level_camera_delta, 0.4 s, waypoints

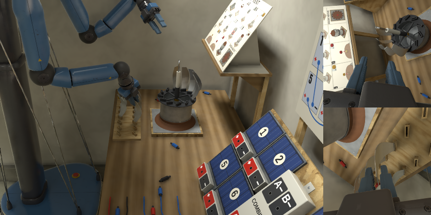R -100 753 1396, 22 89 40, -65 45 -62, 15. L 14 444 1585, 55 59 -59, -50 80 33, 38. Base. Camera 893, 2 49 87, 100 -4 0

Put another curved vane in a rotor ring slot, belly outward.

R499500499500500500485 L501501500 B500500500
